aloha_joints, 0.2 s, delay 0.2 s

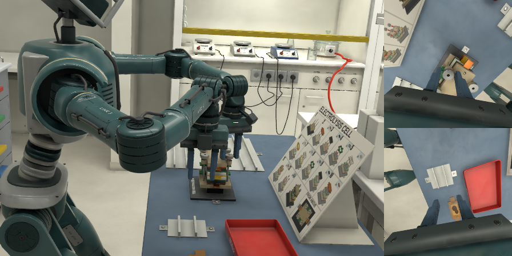R joints 82 66 -74 127 93 -99 -22, 356 -258 171, 0 0 -100, 99 -13 -1, 42. L joints 91 11 -93 78 -89 87 169, 491 -4 127, 0 0 -100, -98 -20 0, 33. Torso joints 390. Base. Camera 128 -1343 619, 17 94 -29, 99 -16 5
[1.582, 0.185, -1.620, 1.369, -1.552, 1.525, 2.956, 0.30, 1.427, 1.156, -1.285, 2.210, 1.621, -1.730, -0.387, 0.38, 0.390, 0.000, 0.000, 0.000]

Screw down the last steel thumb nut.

[1.582, 0.185, -1.620, 1.368, -1.552, 1.525, 2.963, 0.00, 1.427, 1.156, -1.285, 2.209, 1.621, -1.730, -0.388, 0.38, 0.390, 0.000, 0.000, 0.000]
